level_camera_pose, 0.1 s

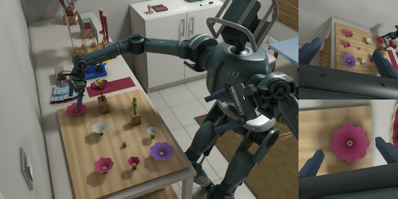R -422 926 1214, -27 95 -17, -51 1 86, 110. L 182 635 734, -89 45 0, -13 -27 95, 110. Base. Camera 1021, -2 61 79, 100 4 0
R395731553473595483449501586110 L546659434411545500487473595110 B500500500

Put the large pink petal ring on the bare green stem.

R394735553473595483449501586110
